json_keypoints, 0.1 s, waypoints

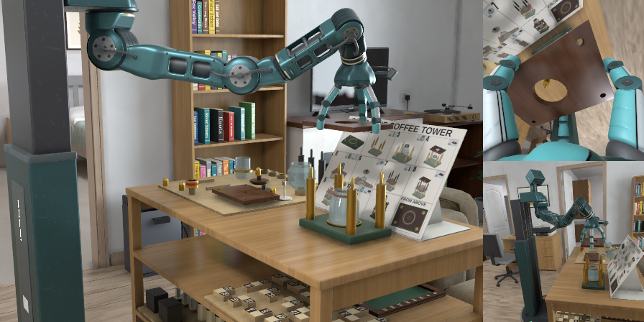R 537 -389 1103, 1 0 -100, -88 -48 0, 142, tips 0 -82 153, 65 37 155, -70 41 153. Base. Camera -503 -1444 1273, 55 82 -18, 83 -56 -1
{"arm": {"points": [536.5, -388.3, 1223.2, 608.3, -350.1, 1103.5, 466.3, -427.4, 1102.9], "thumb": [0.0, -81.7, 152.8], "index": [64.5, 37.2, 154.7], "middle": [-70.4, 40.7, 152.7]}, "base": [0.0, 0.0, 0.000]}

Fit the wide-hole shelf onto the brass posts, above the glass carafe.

{"arm": {"points": [536.4, -388.4, 1188.4, 601.0, -352.6, 1068.7, 473.1, -424.8, 1068.2], "thumb": [-2.0, -60.6, 157.7], "index": [53.4, 29.2, 157.7], "middle": [-47.5, 15.7, 157.6]}}
